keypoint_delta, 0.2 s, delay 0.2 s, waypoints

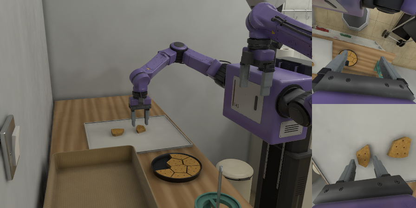R -71 524 1298, -1 100 0, -96 -1 -30, 51. L 311 248 916, 0 100 0, 34 0 -94, 94. Base. Camera 566, 0 32 95, 100 -1 0

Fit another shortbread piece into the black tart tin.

R500514500500500500500500500 L500500500 B500500500
